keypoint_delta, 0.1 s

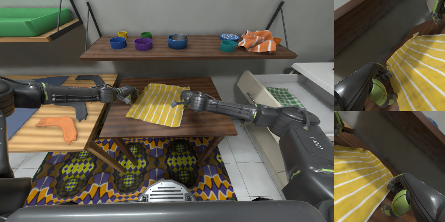R 102 496 477, -3 96 28, -11 -28 95, 45, tips 15 17 124, 21 77 125, 4 77 125, -12 78 122, -28 80 109. L -208 498 517, 10 96 26, -39 28 -88, 46, tips 15 -16 124, 21 -77 125, 4 -77 125, -13 -78 121, -28 -80 109. Base. Head -1 50. Camera 1328, 0 77 64, 100 0 0

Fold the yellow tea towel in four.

R487499479502501480501508491t500500500i500500500r500500500l500500500 L491499490492501480502507487t500500500i500500500m500500500r500500500l500500500 B500500500
